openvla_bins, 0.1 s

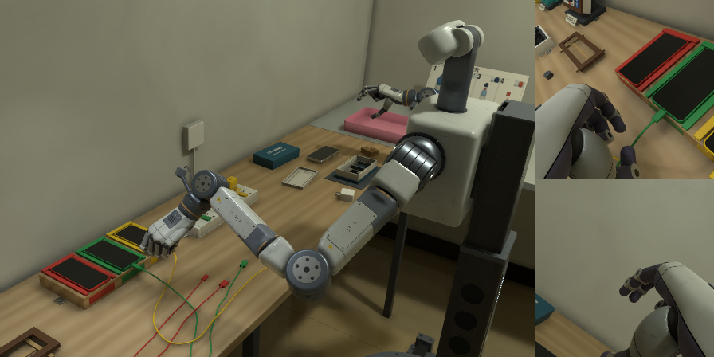R 371 -267 2124, -69 48 54, -61 -79 -8, 69, tips 15 5 124, 23 88 126, 6 89 125, -10 40 66, -22 40 59. L -268 185 1418, -21 78 59, 78 -23 58, 8, tips 17 -30 107, 18 -63 108, 7 -43 74, -10 -40 66, -21 -39 60. Base. Camera 894, 5 -90 -44

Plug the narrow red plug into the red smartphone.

128 128 128 128 128 128 182 128 128 128 128 128 128 128 128 128 128 128 128 128 128 128 133 130 129 128 140 134 21 128 128 128 128 128 128 128 128 128 128 128 128 128 128 128 128 128 128
